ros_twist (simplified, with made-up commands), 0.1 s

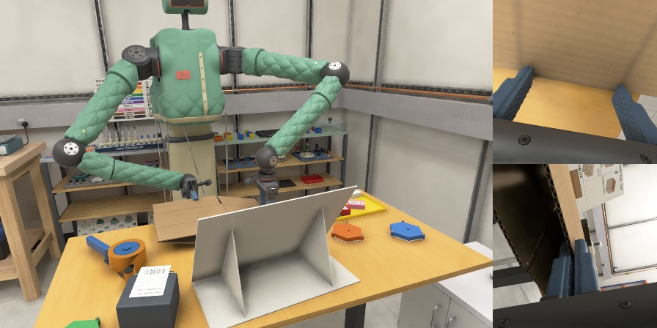R 540 -86 52, 100 1 -1, 1 1 100, 3. L 661 180 21, 0 0 -100, -100 0 0, 85. Base. Camera 1733 -239 570, -91 29 -30, 31 95 -3

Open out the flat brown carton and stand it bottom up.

right_twist: {linear: {x: 0.000, y: 0.054, z: 0.126}, angular: {x: 0.00, y: 0.00, z: 0.00}}
right_gripper: {position: 0.000}
left_twist: {linear: {x: -0.001, y: 0.000, z: 0.008}, angular: {x: 0.00, y: 0.00, z: 0.00}}
left_gripper: {position: 0.086}
cmd_vel: {linear: {x: 0.000, y: 0.000}, angular: {z: 0.00}}
